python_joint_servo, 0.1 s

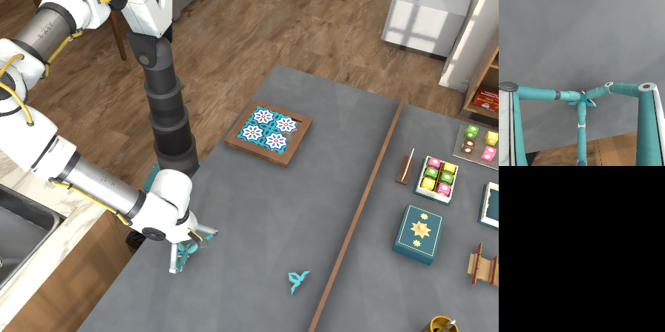R joints 8 94 -50 97 -92 47 -29, 301 -534 -12, 0 0 -100, -82 -57 -1, 11, tips 0 -11 167, 11 6 167, -10 5 168. Torso joints 479. Base. Camera 598 -956 967, -18 60 -78, 96 29 0
arm.servo_j([0.142, 1.640, -0.876, 1.695, -1.598, 0.826, -0.506])
arm.gripper.move(0.011)
arm.move_thumb(0.000, -0.011, 0.167)
arm.move_index(0.011, 0.006, 0.167)
arm.move_middle(-0.010, 0.005, 0.168)
torso.move(0.479)
base.move(0.000, 0.000, 0.000)

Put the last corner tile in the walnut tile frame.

arm.servo_j([0.146, 1.661, -0.874, 1.713, -1.586, 0.831, -0.504])
arm.gripper.move(0.000)
arm.move_thumb(0.000, -0.009, 0.166)
arm.move_index(0.008, 0.005, 0.166)
arm.move_middle(-0.007, 0.004, 0.166)
